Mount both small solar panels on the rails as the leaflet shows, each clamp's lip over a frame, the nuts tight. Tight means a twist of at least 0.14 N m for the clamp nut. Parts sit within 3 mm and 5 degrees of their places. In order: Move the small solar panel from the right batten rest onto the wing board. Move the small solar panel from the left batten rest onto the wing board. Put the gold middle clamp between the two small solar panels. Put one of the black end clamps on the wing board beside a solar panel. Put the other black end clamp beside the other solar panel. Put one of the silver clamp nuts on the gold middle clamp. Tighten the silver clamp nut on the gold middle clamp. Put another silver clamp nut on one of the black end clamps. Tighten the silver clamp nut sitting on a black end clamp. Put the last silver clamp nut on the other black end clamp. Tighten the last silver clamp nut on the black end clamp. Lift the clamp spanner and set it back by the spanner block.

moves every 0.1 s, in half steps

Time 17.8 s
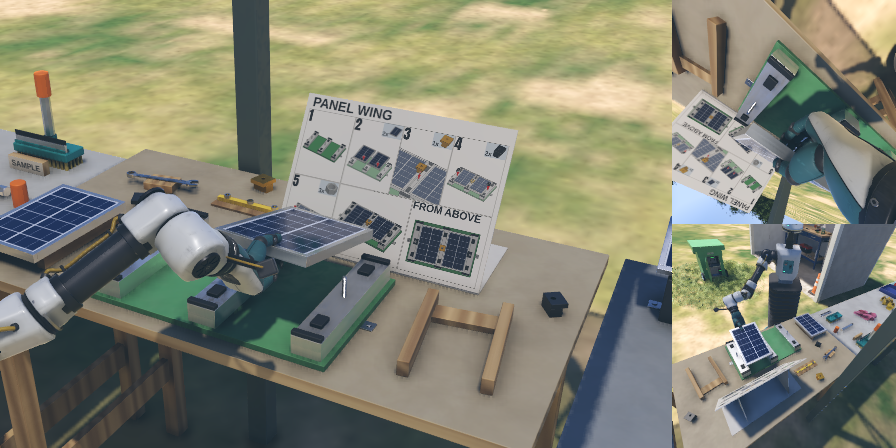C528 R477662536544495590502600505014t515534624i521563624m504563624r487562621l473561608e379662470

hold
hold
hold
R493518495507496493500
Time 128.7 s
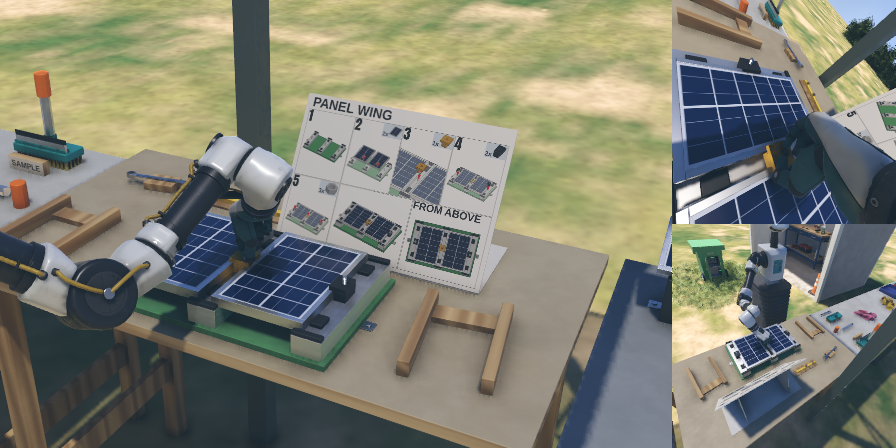C528 R462685567500600500468500595003t518534607i518560608m507543574r490540566l479539560e417656491

Rt500498500i501494500
Rt500499498i501497498l500500499
R498496498t500502497i501495496m500500498r500500497l500500498
Rt500506497i501493495m500500497l501500497
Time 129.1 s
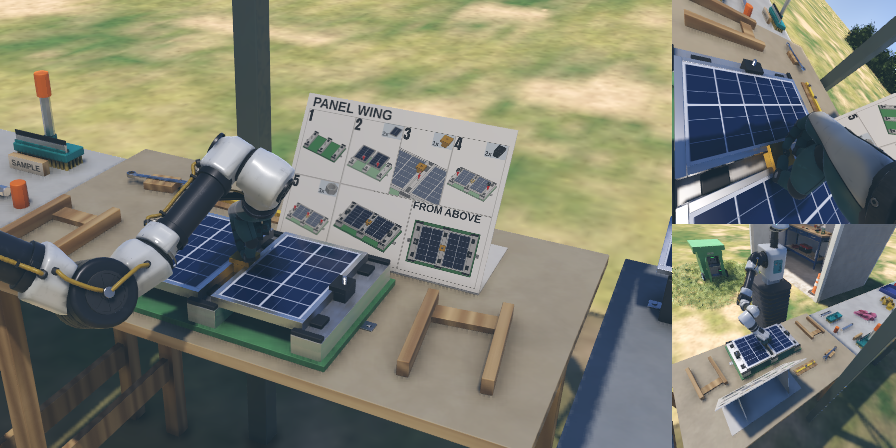C528 R462685567500600501467499594002t518534605i518558608m507543573r490540564l478539558e417656491

Rm500500497r500500497
Ri501493497m500500497r500500497l501501497
Rt501505499m500500497r500500497
R498496498498524500500m500500497r500500497l500500498
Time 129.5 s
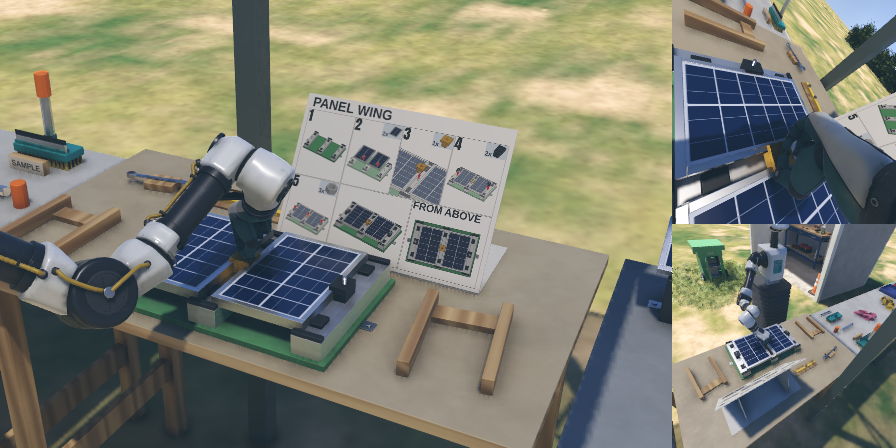C528 R462685567500600501468499595001t518535605i518558608m507543569r490540561l479540555e417656491

R498496498498564500500t501505498m500500497r500500497l500500498
R497498495500598500500m500500497l500500498
R497498495500612500500m500500497r500501497l500501498
R496498497500616500500
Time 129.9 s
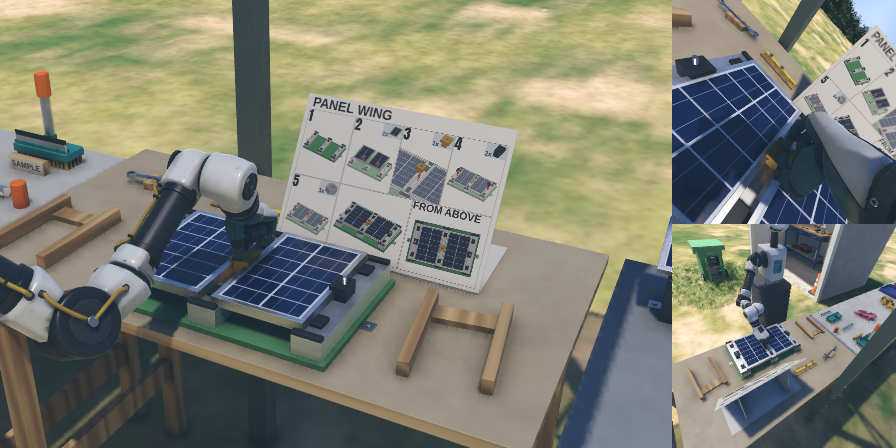C528 R461685567499600500521500598000t518536605i518559608m507543565r490540558l479540553e412664484

R496498497500618500500m500501498l500501498
R496498497500618500500r499501499
R496496497498620500500
R496496497498622500500m500501499r500502499l500501500
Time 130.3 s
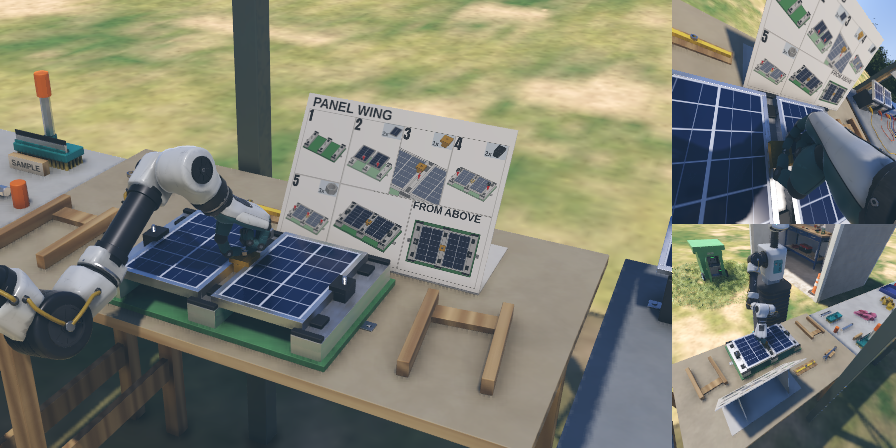C528 R461685567498600501590501544001t518535605i518559608m507544564r490542556l478541551e398672496

R494496499496622499500
R494496499496612499500t500503499i501494497r500501500
R494496499498572498500t500501499i500498499r500499500l500499500
R494496499498532498500t500499500i500501500m500499501
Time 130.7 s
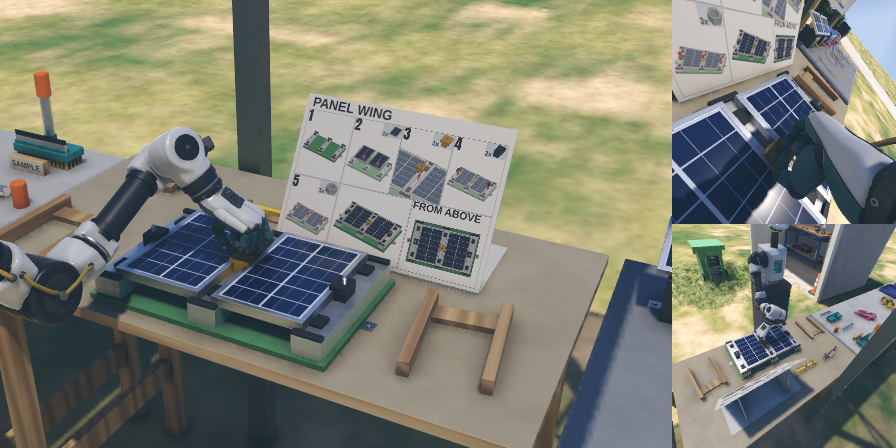C528 R461685567499600501598501482002t518535605i518559608m507545563r490542556l478541551e390668513

R494494497t500497500i500504500
R496494497500490500500t500495501i500504499
R498496500500448500500t500497500
R500496500500408500500t500499500
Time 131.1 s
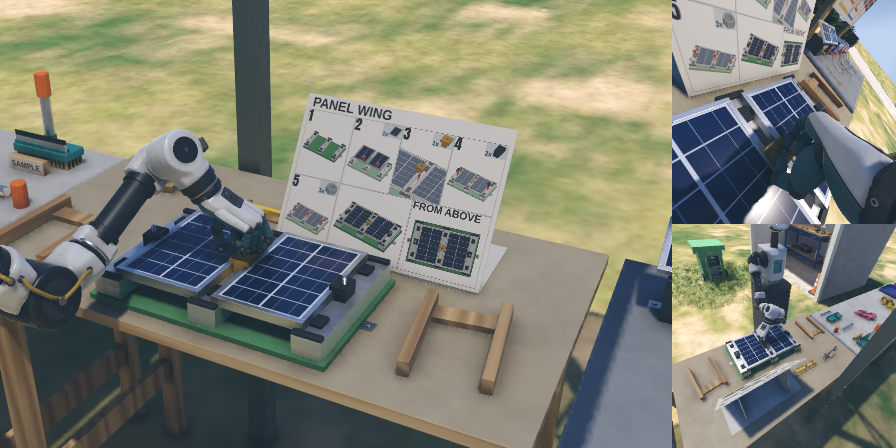C528 R461685567499600500600501502008t518531605i518563607m507544564r490542556l478541551e390669511

R500496498500384500500i499501500m500500505r500499502l500500503
R500494498502376500500t499500501m500500506r500499506l501499503
R500496500502378500500m500499507l501498506
R500494500502380500500m499500505
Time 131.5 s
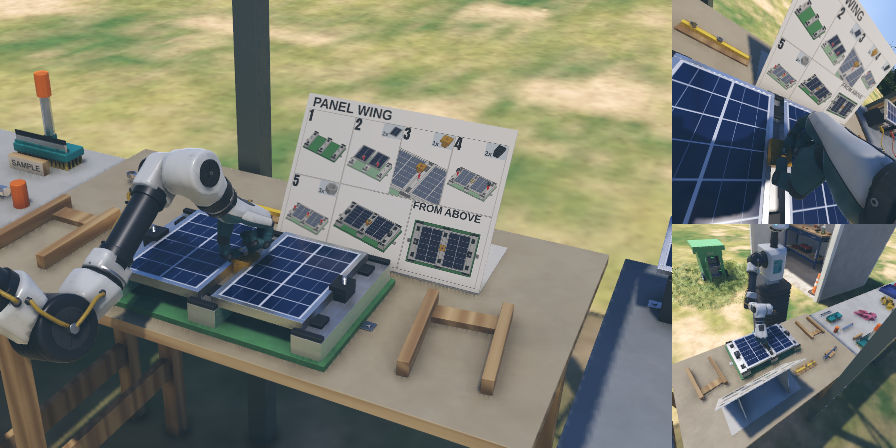C528 R462685566499600499568501574008t518531606i518564608m507543571r490541562l479539556e401671493

R500494502502382500500t500499500m499500504r500500502l500500504
R498494502504382501500r500500502l500500502
R498496502504386501500
R500494500504390501500t500501500i500499500m500500501r500500503l501500501
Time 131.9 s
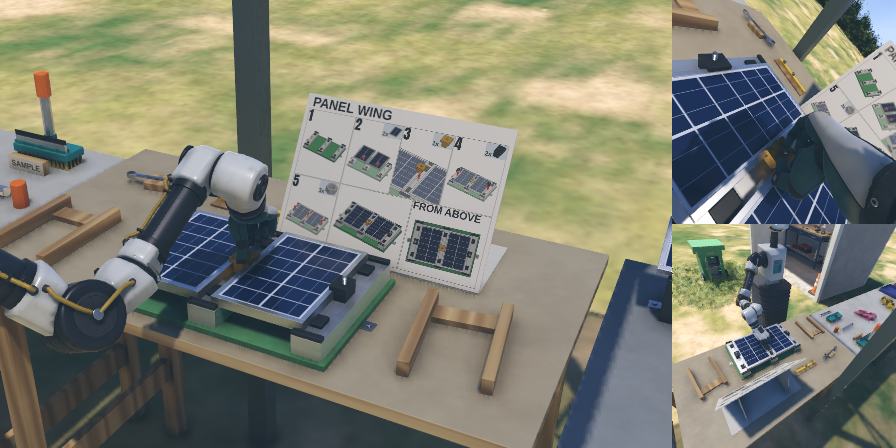C528 R462685567500600499496501600009t518530606i518564608m506543573r490541564l478539559e414662486

R500494502502416500500t500505500i501495500
R498494502502456500500
Ri501495500
Ri500495500
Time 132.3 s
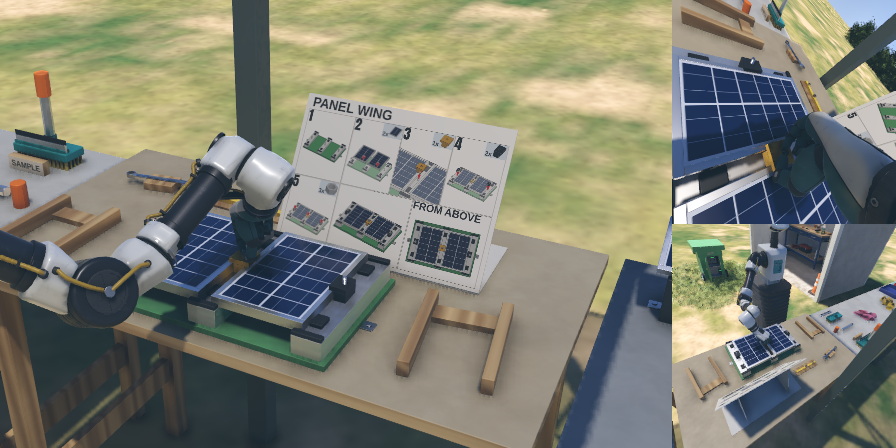C528 R462685567500600500468500595002t517534606i518560608m506543574r490541566l479539559e417656492

Rt500498500i500498499
Rt501501498i501496497m500500498r500500498l500500499
R498498498498526500500t501504497i501494496m500500497r500500497l500500497
R499498496498568500500m500500497
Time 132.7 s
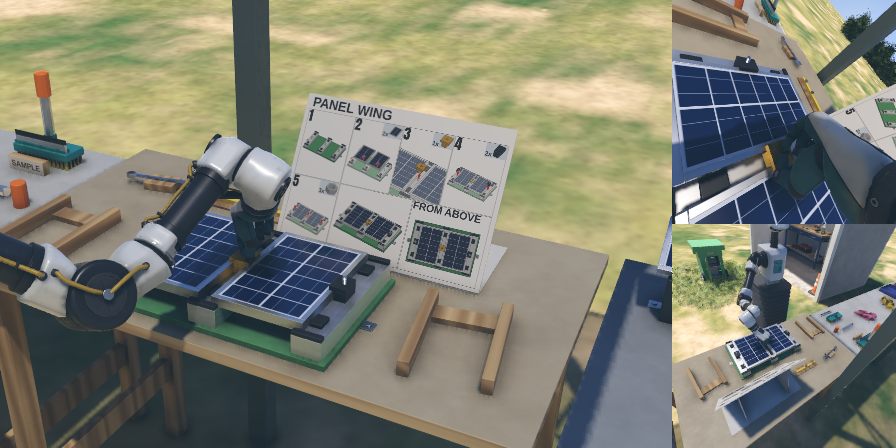C528 R462685567500600499473501596002t518534605i519559608m506543572r490541564l479539558e417657491

R497496495500600500500t500505498i501492497m500500497r500500497l501500497
R495496495500614500500m500500497r500500497
R494496497500616500500t500504499m500500497l501501498
R494498499500618498500m500500497r500500497l500500498
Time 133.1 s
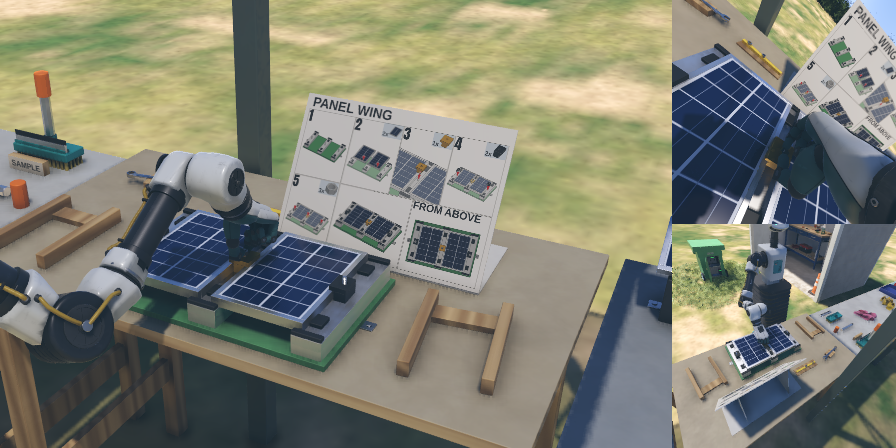C528 R462685567499600499551501586001t518535605i518559608m506543568r491541560l479540555e408667486

R496498499500618498500m500500497l500500498
R494498499500622498500m500500497r499501497l500500498
R494498499498622500500t501505498m500500497l500501498
R494496499498624500500m500501498
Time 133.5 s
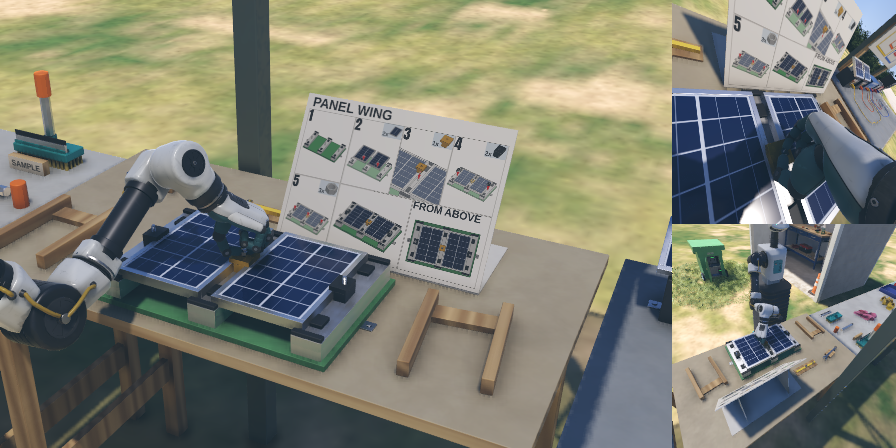C528 R462685566498600501598501522001t518535605i518558608m506543564r490541557l479540552e394672502

R494496501496610497500t501503499i501496498
R496494501496570497500t500501500i500499500m500500501l500499501
R496494501498528498500t500499500i500502500r500500501
Rt500496501i499503500
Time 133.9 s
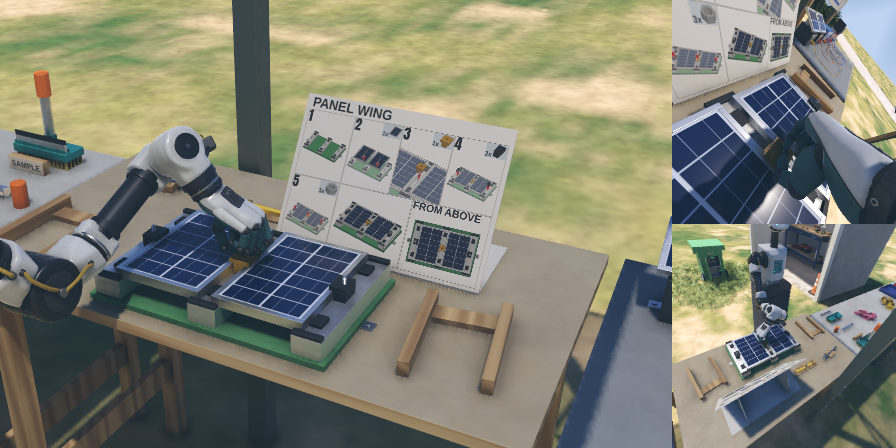C528 R461685567500600500598500481002t517534606i518559609m506544564r490541557l478540553e390668514

R498496500500488500500t500496500i500504499
R498496500500446502500
R498496498500404500500t500499500i500503500m500500504r500500502l501500502
R499494496500380500500m500500506r500498503l501499502
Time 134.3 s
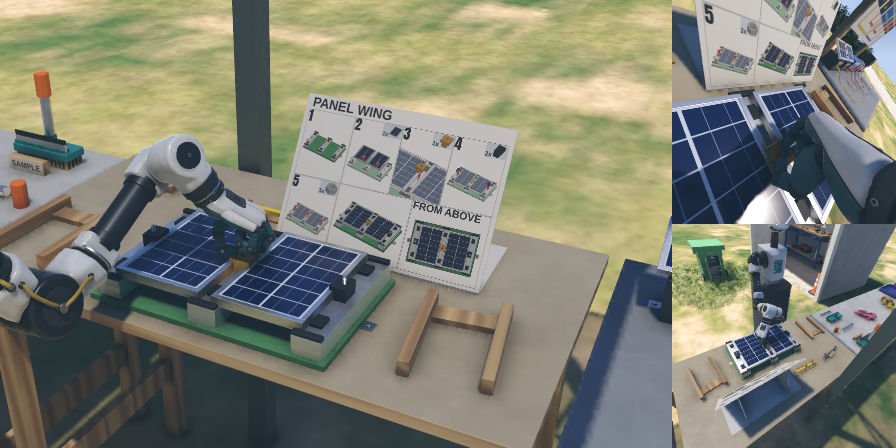C528 R461685567499600500599501512008t517530606i518563608m506543566r490541559l478539553e392671507

R498494498500376500500m500500506r500498504l500500504
R500494500502378500500m500500505r500498503
R498496502502380500500r500500502l500500503
R498494500502380500500m500500502r500500502
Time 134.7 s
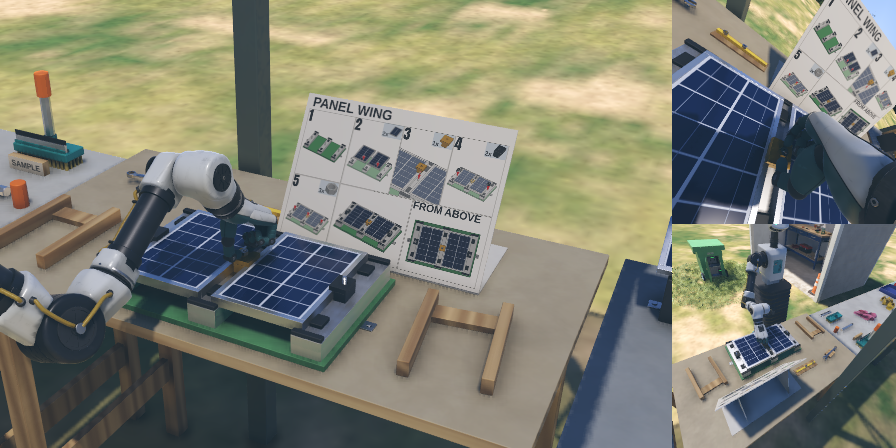C528 R462685567500600498551501586009t517530606i518564608m506543573r490539563l478539558e404669489

R498494500502382502500l501500502
R500494500502384502500m500500501r500500502
R498496502504390503500t500503500i500496499r500501502
R498496502504420501500t500505500i500495500
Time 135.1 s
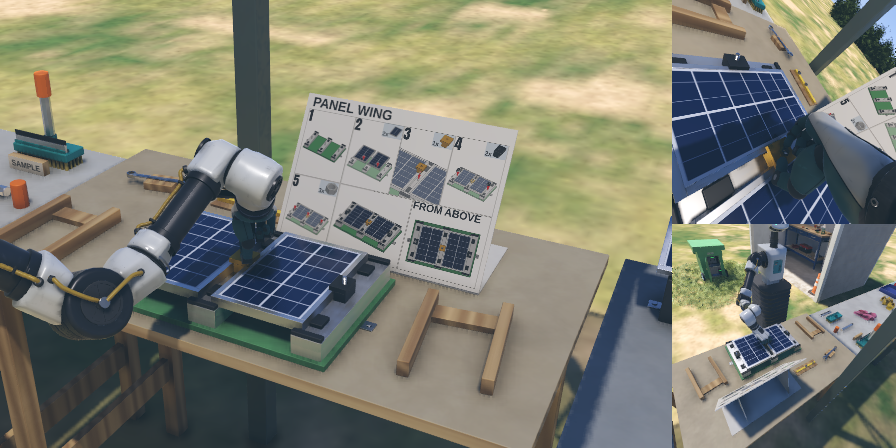C528 R462685567500600499477501597006t517532606i518563608m506543574r490540566l479539559e415659489

R498496502504460501500i500495500
Ri500500499
Rt500498500i500499499
Rt500499499i500496498m500500499r500500499
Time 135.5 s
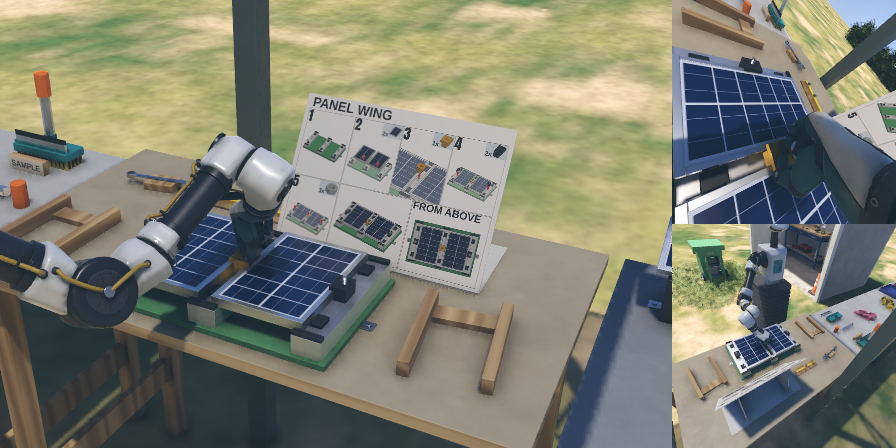C528 R462685567500600500468500595004t517534606i518561608m506543574r490540566l479539559e417656492

Rt500502498i501493498m500500497r500500497l500500498
Rt501505498i502492497m500500497l501500497
Rt501504498m500500497r500500497
Rt501505498i501493497m500500497r500500497l501500497
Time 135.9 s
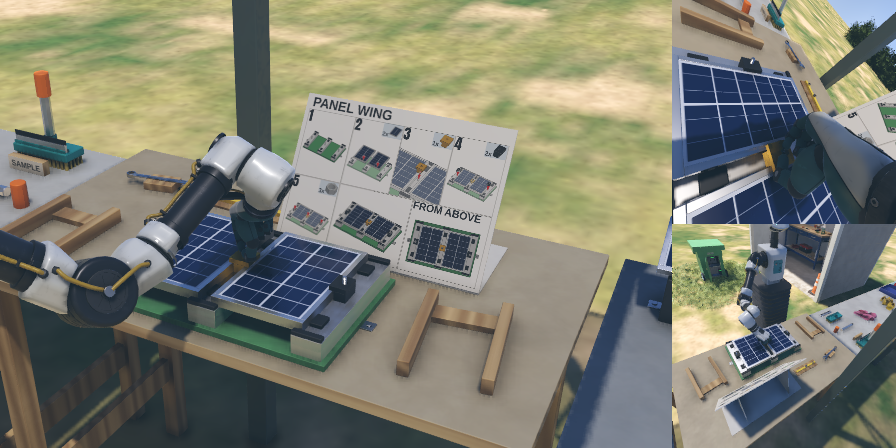C528 R462685567500600500468500595001t518535605i519559608m506543570r490540563l479539557e417656492

R497496495500516500500m500500497r500500497
R497496495498554500500m500500497r500500497l500500498
R497496495498592500500m500500497r500500497l500500498
R497496495500612500500m500500497l500500498
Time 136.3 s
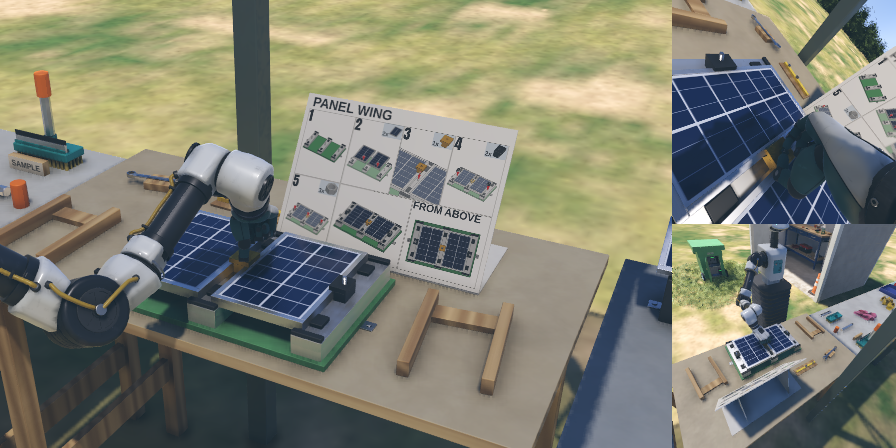C528 R462685567500600499509501600001t518535605i518559608m506543566r490539559l479539554e414661487

R494496497502616498500m500500497r500501498l500501498
R494496497500618498500m500501498
R494496497500620498500i501492496m500501498l500501499
R496496499500620498500m500501499r499501499l500501499
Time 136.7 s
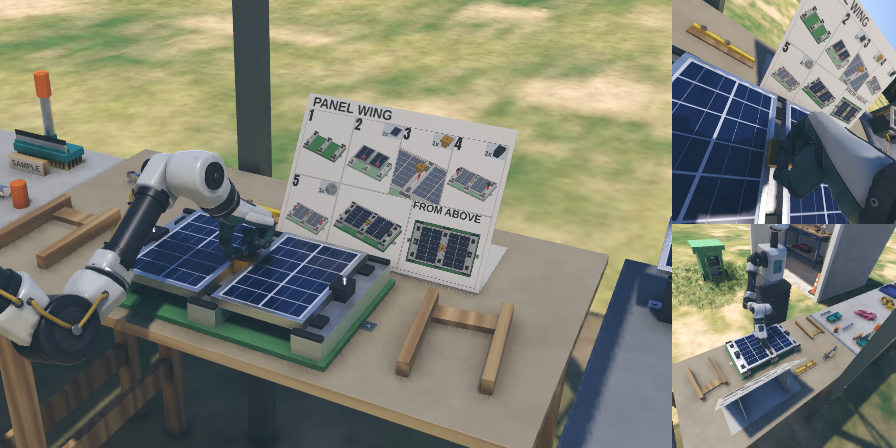C528 R462685567499600500577501564001t518535605i518558608m506544563r490540557l479540552e402670491

R494496499498622498500m500501499
R494496499498624500500
R494496501498620498500i501495497r500501499
R494494501498584498500t500502499i500498499r500501500
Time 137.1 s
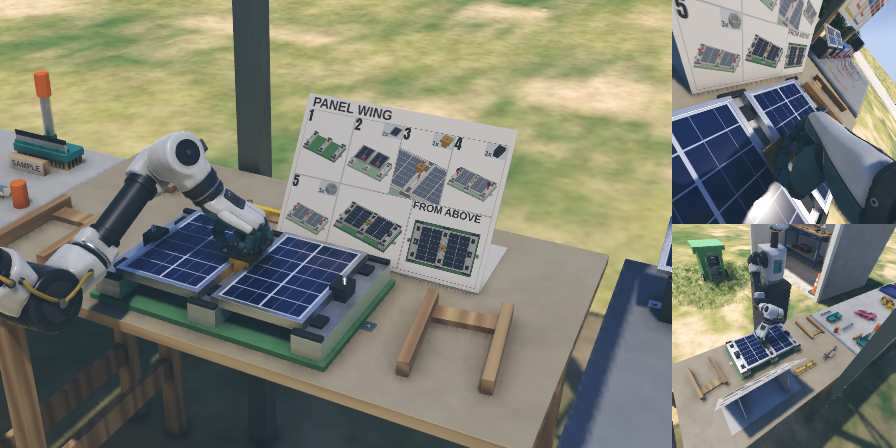C528 R462685566499600501600501498002t518535605i518558608m506545563r490541557l478541551e391670510

R496494501498540498500t500499500i500501500m500499500r500499500
R498492500t501496502i500503500r500499501
R498492500500498498500t500495501i499504499
R498494500500460500500
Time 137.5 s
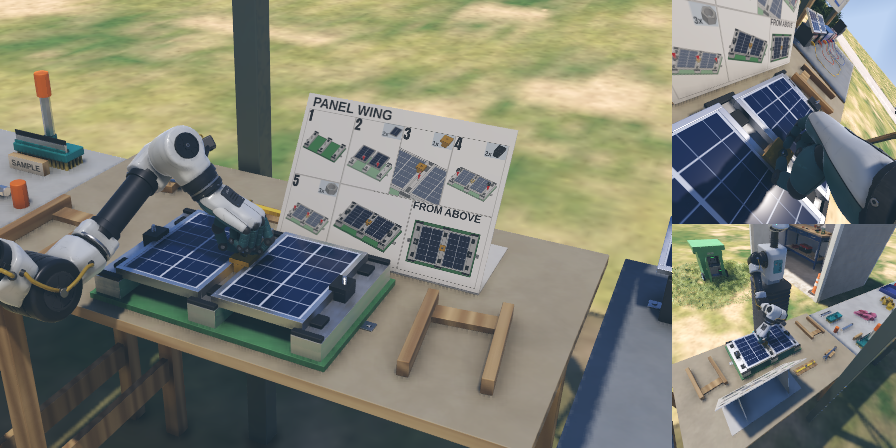C528 R461684567500600500599500483008t518530606i518562608m506544563r490540557l478541551e390668514

R498498500500414500500t500499499i500503500m500500504r500500502l500499502
R501496496500386500500m500499506r500501504l500498505
R499494496502378500500m500500506r500500505
R498494498502378500500m500500506
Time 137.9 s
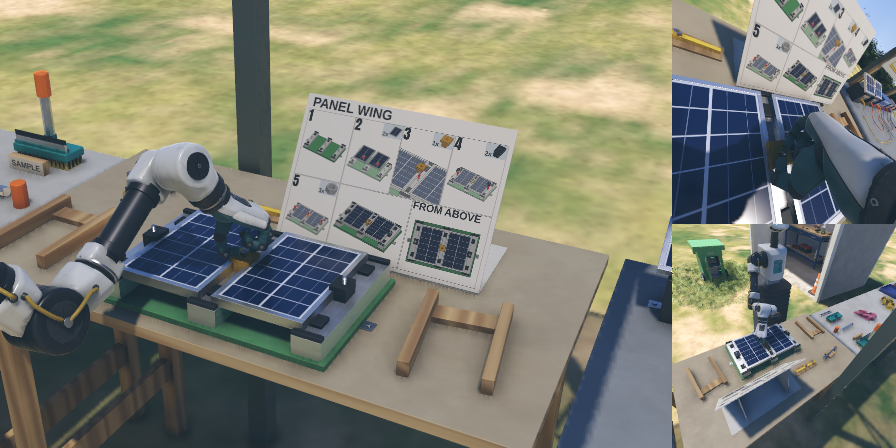C528 R462684566499600499584501554009t518530606i518564608m506544569r490541562l478539556e396672499

R498494502502380500500t500500501m500500505l501500502
R498496502502380500500t499500501m500500504r500500502
R498494502502382500500r500500502l501500502
R498494500502384502500r500500502
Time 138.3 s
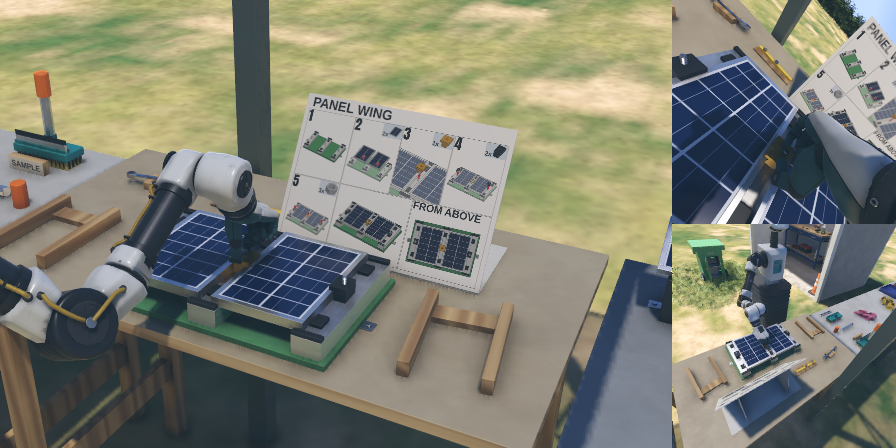C528 R462685567500600498528501596009t517530607i518564608m506543573r490540564l479539558e410665486

R498494502502386502500m500500501r500500502l500500502
R496496501504410503500t500505500i500495500
R496496501504450501500
R496498497502482500500i500495500
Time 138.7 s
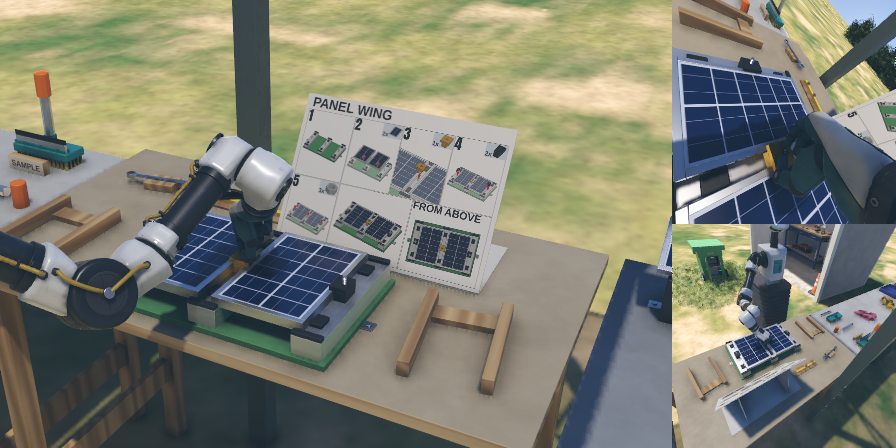C528 R462685567500600500468500595003t517534607i518560608m506543574r490540566l479539560e417656491

R498496498500496500500t500501500i500495500
Rt500498499i500498499
Rt501501498i501496497m500500498r500500498l500500498
R498498498500524500500t501504497i501494496m500500497r500500497l501500497
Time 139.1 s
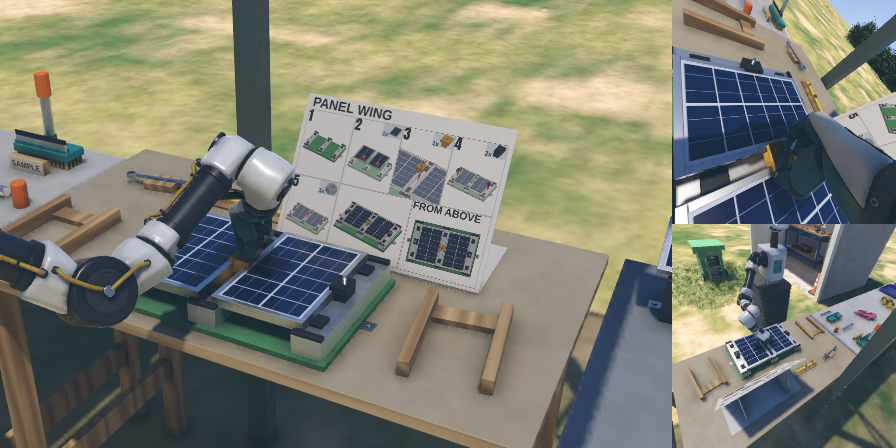C528 R462685567500600500468500595003t518534606i518559608m506543573r490540565l478539559e417656492

R499496496500564500500m500500497
R497496495500598500500t500506498i501493497m500500497r500500497l501501497
R495496495500612498500m500500497r500500497
R494496497500616498500m500500497l500500498
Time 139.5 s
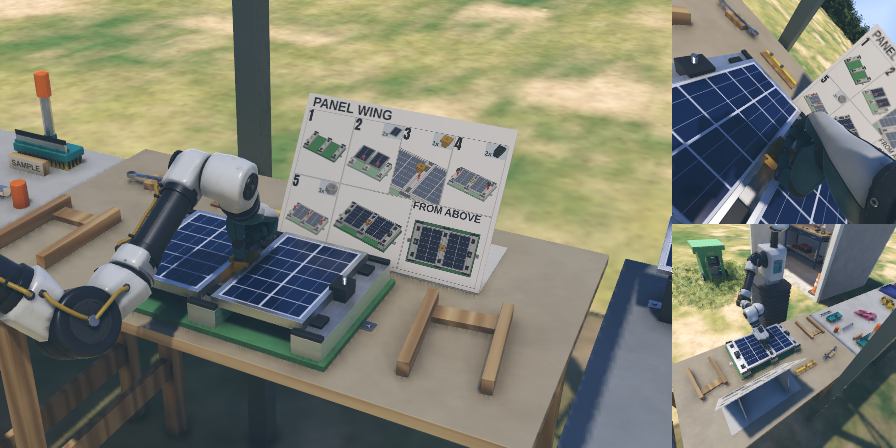C528 R462685567500600500531501595001t517536605i518559608m506543569r490540561l479540555e412664485

R496496497500618498500t501504498m500500497r500500497l500500498
R496496499500618500500m500500497l500500498
R494496499500620500500i502492496m500500497r500501497l500501498
R494496499498622500500m500500497l500501498
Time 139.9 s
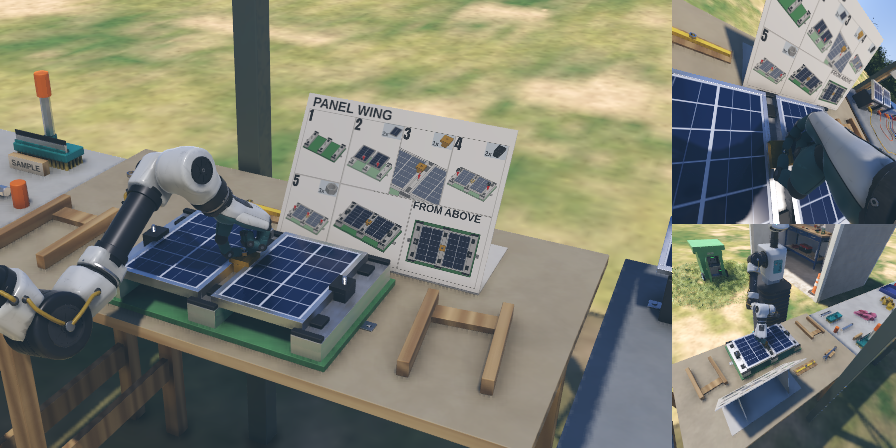C528 R462685567499600501585501552001t518535605i518558608m507544566r490541558l479540553e398672496

R494496499498624500500
R494496501496614497500t500503499i500495498
R494494501496574497500t500501500i500499500m500500501l500500501
R496492499498532498500t500499500i499502500r500500501
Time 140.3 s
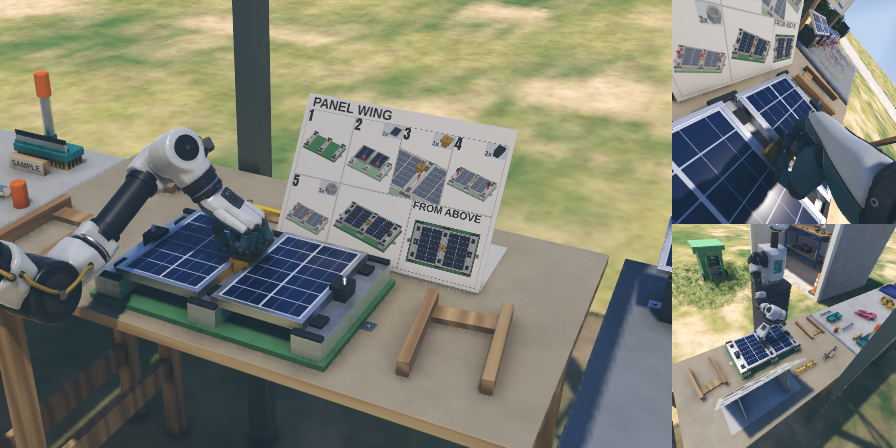C528 R461685567499600500598501482002t518534606i519559609m507544564r490541557l478541552e390668513

Rt500497500i500504500
R496492499500490500500t501496500i500504499
R496494499500450500500t500497500
R498496500500408500500t500499500i499502500m500500504r500500502l501499502
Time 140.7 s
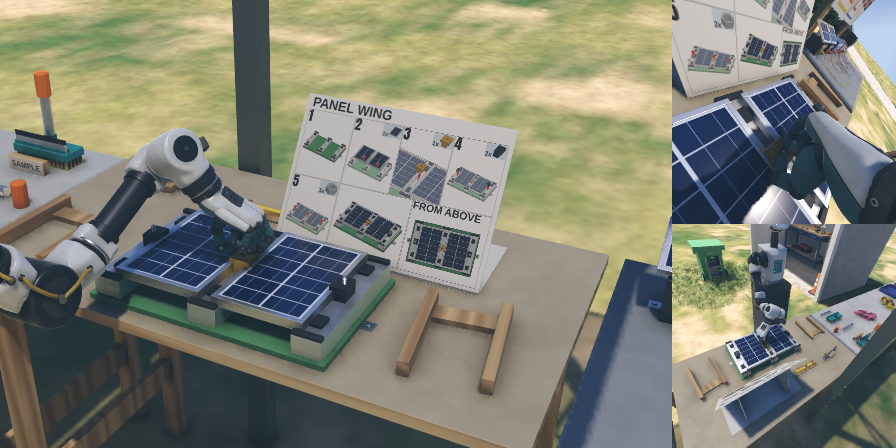C528 R461684567499600500600501492008t518531606i519563608m507544565r490541558l478541553e390669511

R501498496500382500500m500500506r500500504l501499504
R500496498500376500500t500500501m500500506r500499503l500499503
R500494500500378500500m500500505l500500503
R498494502502382500500r500500502l500500502
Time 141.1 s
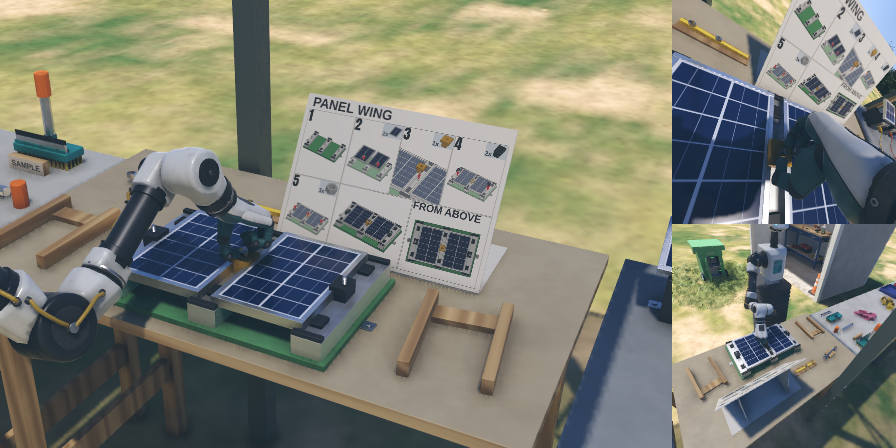C528 R462685566500600499575501566008t518530606i518564608m507543572r490540562l478540556e400671493

R498494502502382502500r500500502
R498496500502384502500m500500501l500500502
R498496500502384502500r500500502
R498496502504386503500t500502500i501497500r500500503
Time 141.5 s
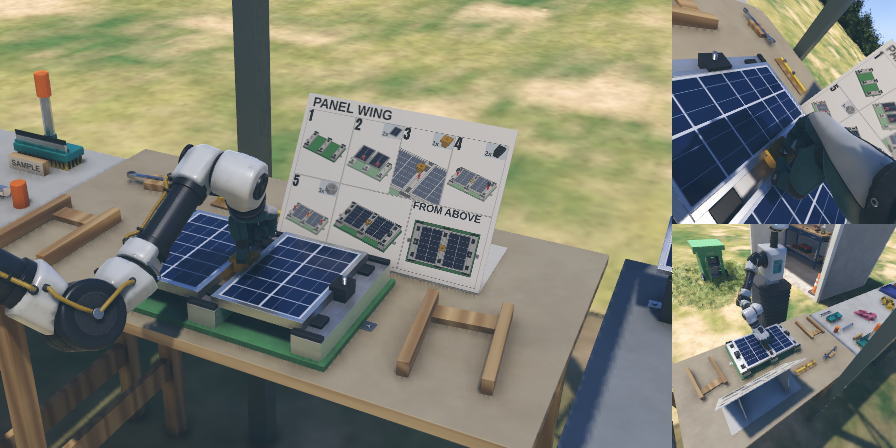C528 R462685567500600498496502600008t518530607i518564608m507543574r491540564l478540559e413662486

R498496502504416503500t500505500i501495500
R498496502504456501500i501495500
Ri500495500
Rt500498499i500499499
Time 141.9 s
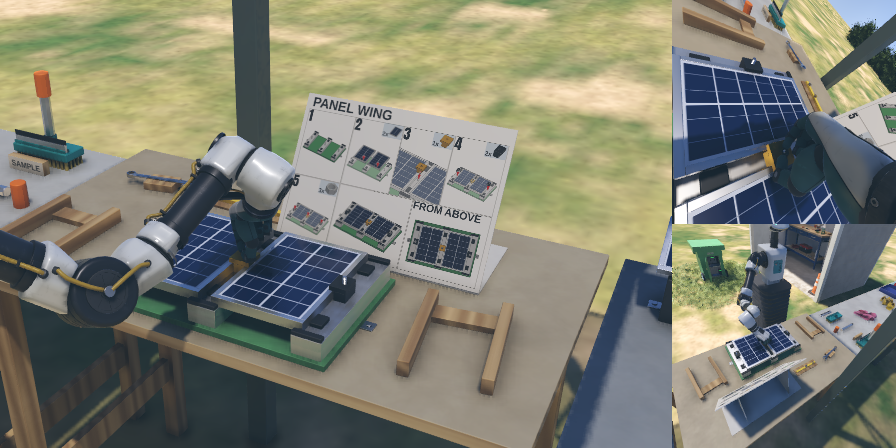C528 R462685567500600500467500595002t518534607i518560609m507543574r491540566l478540559e417656492

Rt500501498i500497498m500500499r500500499l501500499
Rt500504497i501494496m500500497r500500497l501500497
Rt500503498i501495497
Rt500500499i501497498m500500497r500500497
Rt500499500m500500497r499500497l500500498
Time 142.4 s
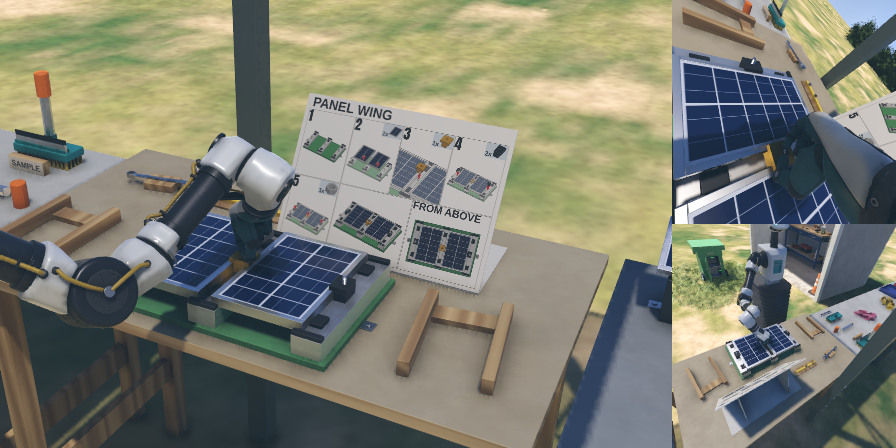C528 R462685567500600500468500595002t518534605i518559608m507543571r491540563l479540556e417656492

R498494498500514500500i500498499m500500497l500500498
R497496495500550500500m500500497r500500497l500500498
R497496495498588500500t500502499i500497498m500500497l500501498
R497496495500610498500i501496498m500500497r500501498l500501498
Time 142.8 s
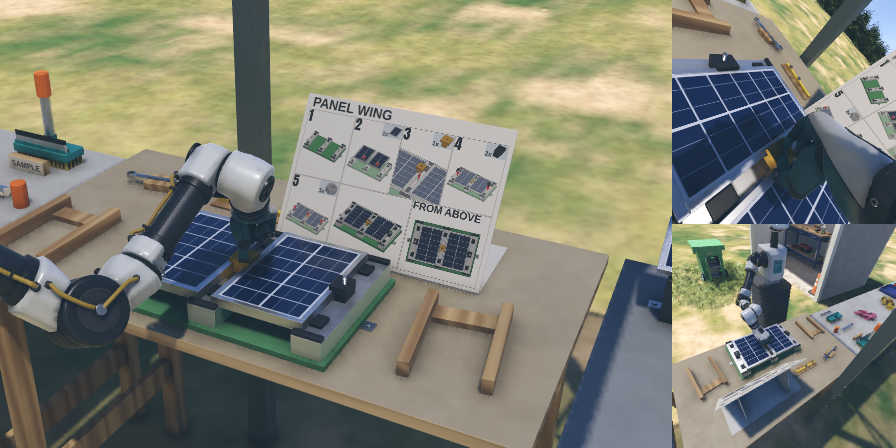C528 R462685567499600499506501600002t518534605i518560608m507543566r490540560l479540553e415660486

R496496497500616498500t500503499i501494497r500501498l500501498
R496496497500616498500t500503499m500501498r500501498l500501498
R496496499500618498500i501493497r500501498
R496496499498620498500t501505499i502492497m500501498
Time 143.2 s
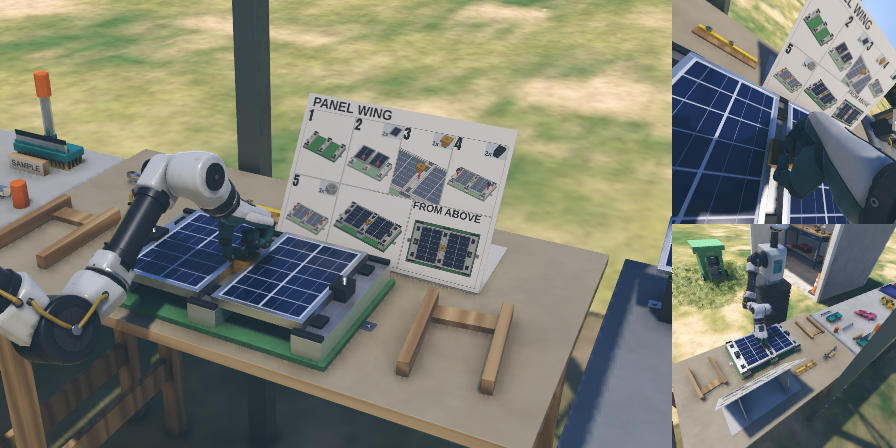C528 R462685567499600500575501566002t518535605i518559608m507544564r490541557l478542551e402670491

R494496499498622498500r499501499
R494496499498624498500m500501499r499501499
R494496499498622498500t500505498i500494497
R496494499498586498500t500502499i500497499
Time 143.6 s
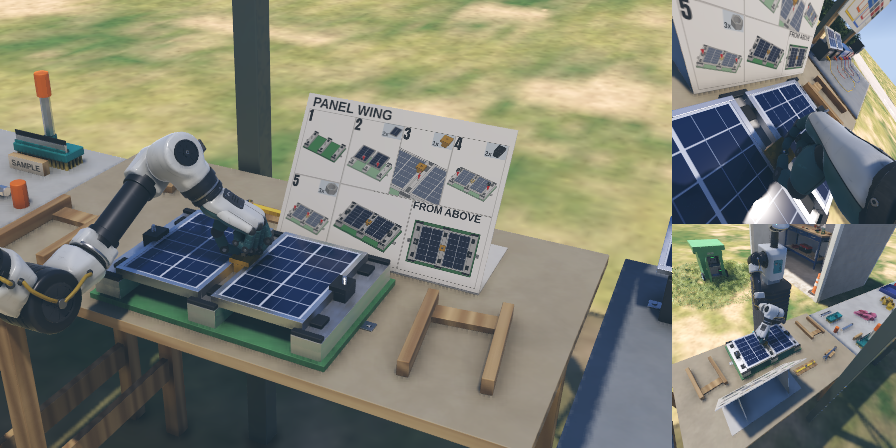C528 R461685567499600500600501499002t518535605i519558608m507545563r490542556l478542551e390670509

R496494499498542500500t500499500i500501500m500499500r501499500
R496492497t500496501i500503499
R496492497500498500500t500495501i500504499
R498494500500464500500
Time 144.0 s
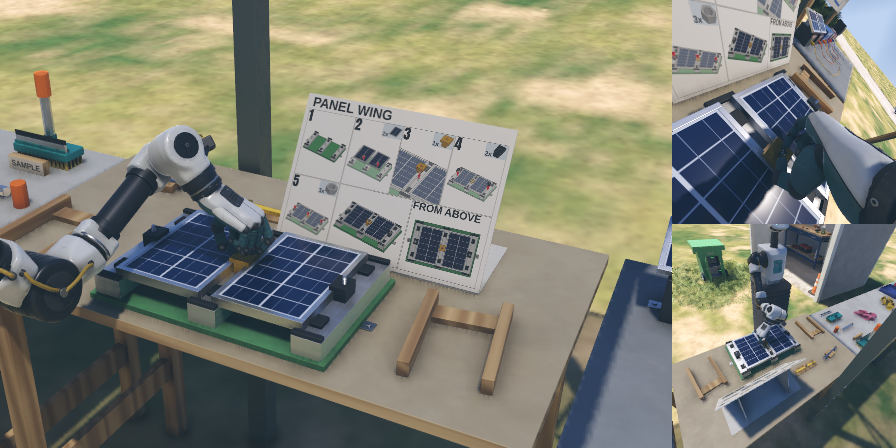C528 R461684566500600500598500481007t518531606i519562608m507544563r491541557l478542551e390668514

R498496500500418500500t500500499i500503500m500500503r500499502l500499501
R500496498500388500500t500501500i499501500m500499506r500499504l501497503
R500496498500376500500m500498507l501498505
R500496500502378500500m500499507r499500506l500499503
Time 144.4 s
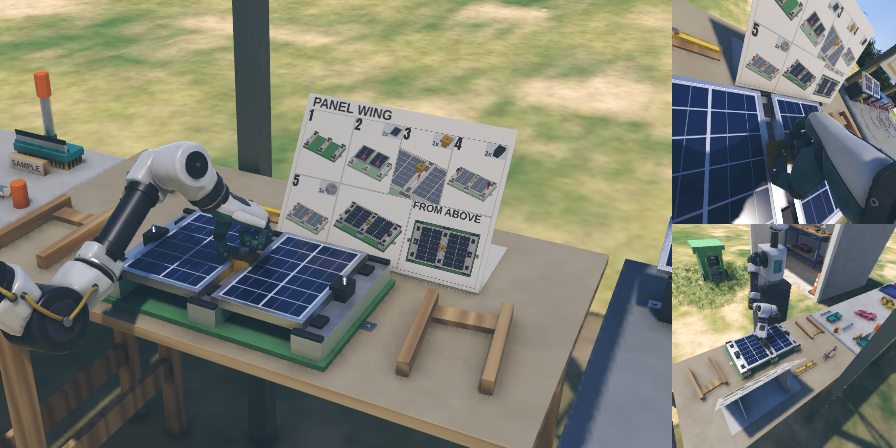C528 R462684566500600499590501544008t518531606i518564608m507543568r491540560l479539554e396672499

R498494502502380500500t500499500m500501505l500500502
R496494501502380502500m500501504r500500504l500500502
R498494502502380502500r500500502
R498496500502384502500r500500502l500500502
